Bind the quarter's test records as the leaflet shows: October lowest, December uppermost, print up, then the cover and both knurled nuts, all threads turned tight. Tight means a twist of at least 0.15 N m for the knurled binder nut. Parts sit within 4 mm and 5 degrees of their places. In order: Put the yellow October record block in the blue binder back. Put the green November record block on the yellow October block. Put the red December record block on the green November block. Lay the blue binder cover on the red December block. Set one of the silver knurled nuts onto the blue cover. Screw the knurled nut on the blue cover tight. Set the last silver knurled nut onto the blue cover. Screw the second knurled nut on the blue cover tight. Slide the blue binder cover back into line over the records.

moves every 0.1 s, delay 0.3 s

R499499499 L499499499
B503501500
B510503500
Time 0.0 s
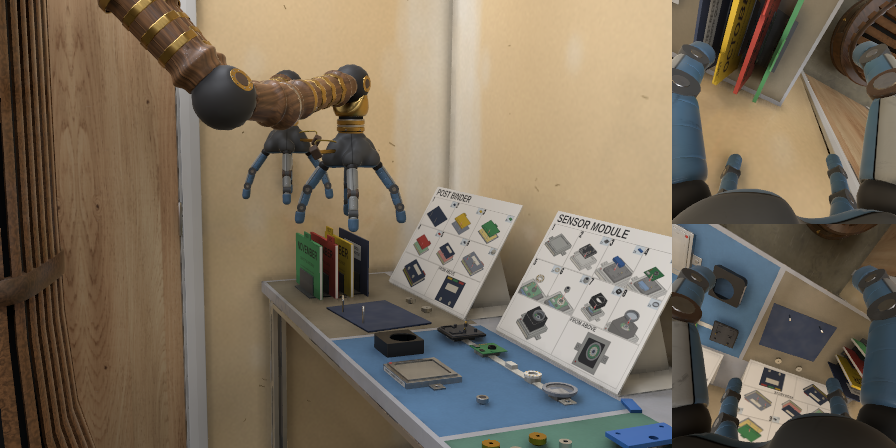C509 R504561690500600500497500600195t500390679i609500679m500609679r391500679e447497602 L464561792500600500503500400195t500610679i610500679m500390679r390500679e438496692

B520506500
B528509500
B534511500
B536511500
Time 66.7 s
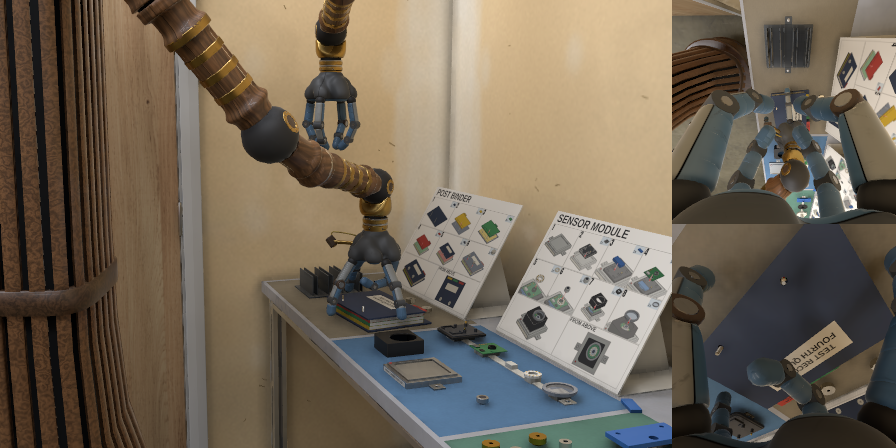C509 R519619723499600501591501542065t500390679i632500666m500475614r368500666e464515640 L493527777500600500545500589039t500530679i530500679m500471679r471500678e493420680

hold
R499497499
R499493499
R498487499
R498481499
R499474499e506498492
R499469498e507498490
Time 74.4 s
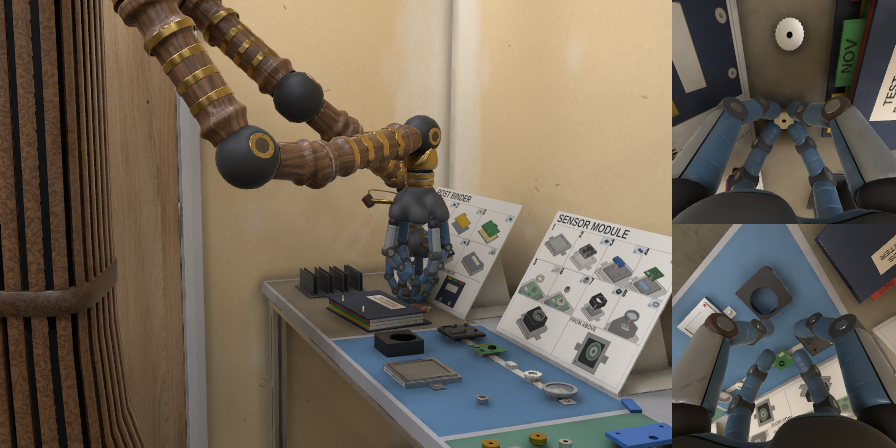C509 R538587666499600501591500542039t500470679i530500679m500529678r470500679e457522600 L544622755500600500460500409018t500519678i519500678m501481678r481500678e474497697

hold
L499496500
L499491500
L499482500
L499474498500499500500
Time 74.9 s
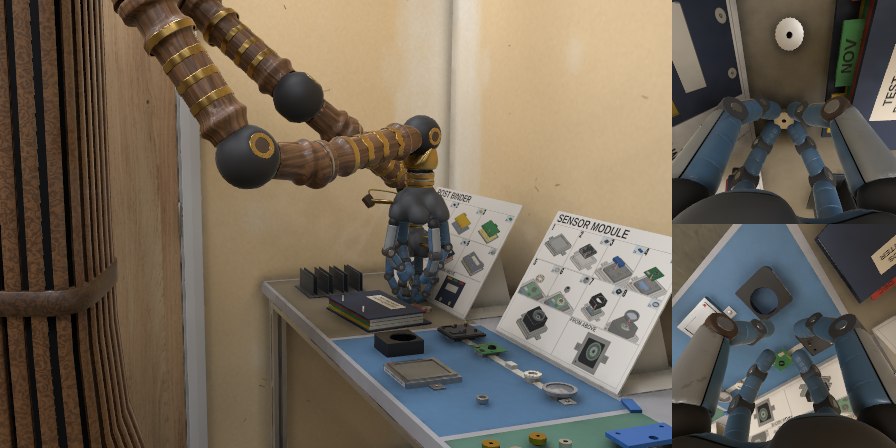C509 R538587666499600501591500542039t500470679i530500679m500529678r470500679e457522600 L544622755500600500460500409018t500519678i519500678m500481678r481500678e474497697

L502469494500493500500e508483487
L505468491500486501500
L509473485500476501500
L511481481500467500500
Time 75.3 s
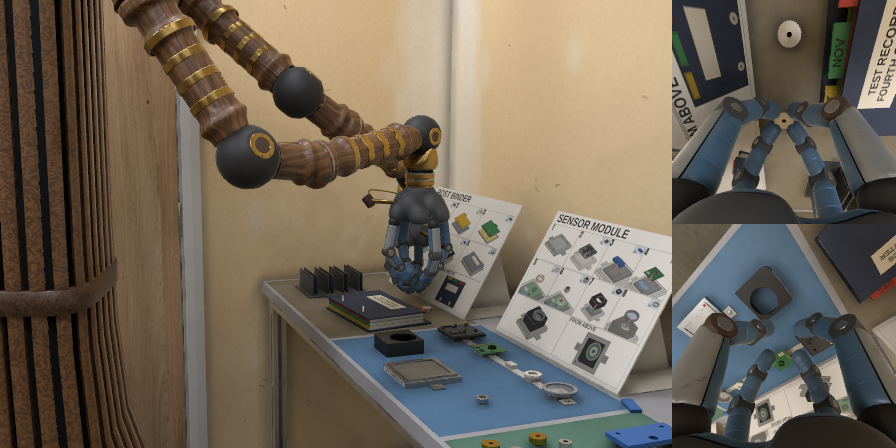C509 R538587666499600501591500542039t500470679i530500679m500529678r470500679e457522600 L544614754501600501461501408018t500519678i519500678m500481678r481500678e474495693

L511486478500461500500e509481493
L508489477500459501500e508481493
L503490477500458500500e506483491
L496492479500457500500e502485488
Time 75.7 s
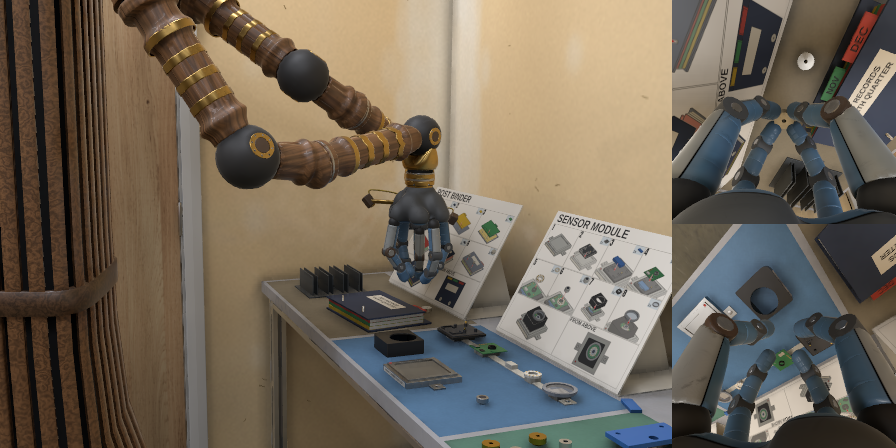C509 R538587666499600501591500542039t500470679i530500679m500529678r470500679e457522600 L548604747500600500501500400018t500519678i519500678m500482678r481500678e478486686

L491492481500457500500e500486487
L486493483500457500500e499487486
L481494486500457500500e497488485
L475495487500457501500e495487483
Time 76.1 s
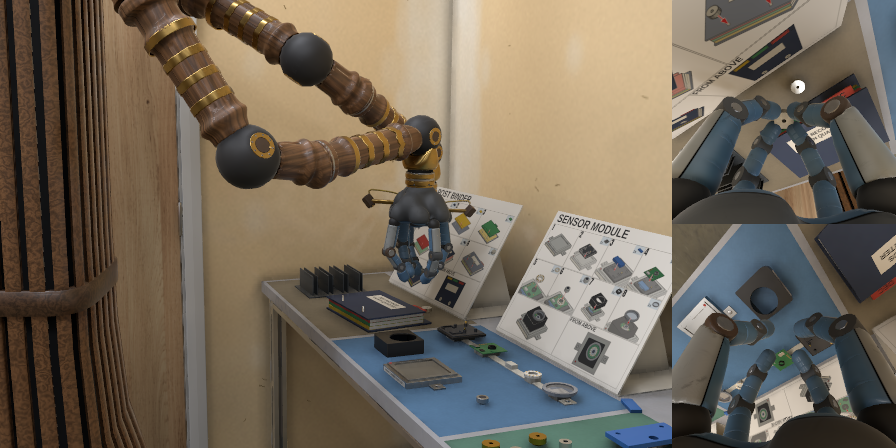C509 R538587666499600501591500542039t500470679i530500679m500529678r470500679e457522600 L549600738500600500561500421018t500519678i519500678m500482678r481500678e479478680

L469496489500457501500e494485482
L465498491500457500500e494486483
L460501494500457500500e494486485
L456503496500457501500
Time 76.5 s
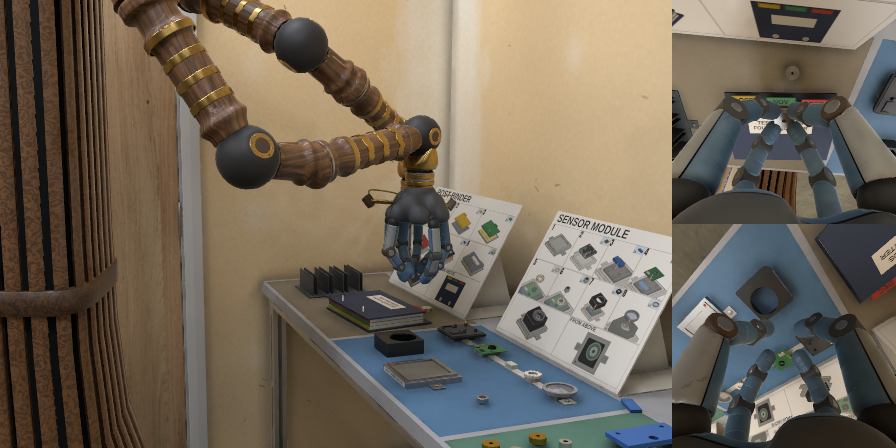C509 R538587666499600501591500542039t500470679i530500679m500529678r470500679e457522600 L540598731500600500597500475018t500519678i519500678m500482678r481500678e477471671

L452505499500458501500
L450507500500460501500
L453508502500464501500
L459508503500470501500
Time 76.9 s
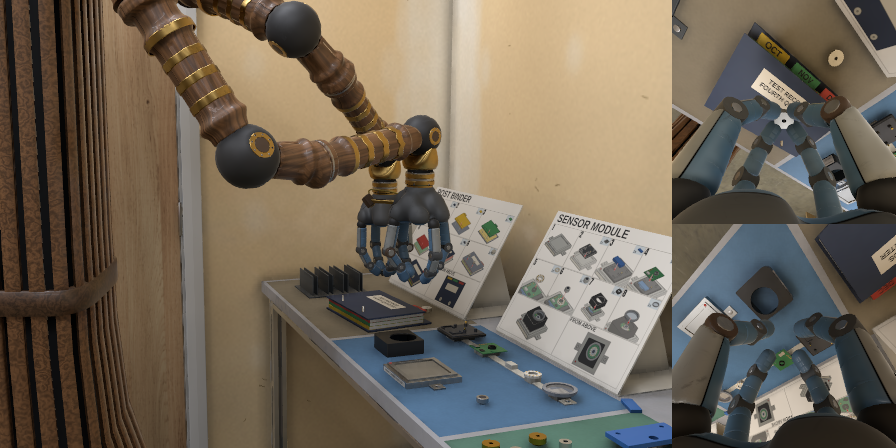C509 R538587666499600501591500542039t500470679i530500679m500529678r470500679e457522600 L523599728500600500592500539018t500519678i519500678m500482678r481500678e474464663

L470507503500479501500
L481504502500487501500
L491501501500494501500
L497500501
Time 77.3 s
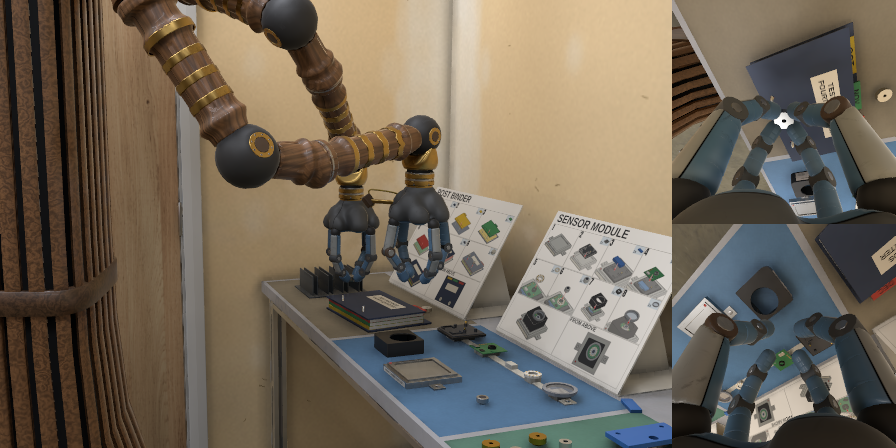C509 R538587666499600501591500542039t500470679i530500679m500529678r470500679e457522600 L504603729500600500561500579018t500519678i519500678m500482678r481500678e472461660

hold
hold
L499502500
L499505500i487499494r512500494
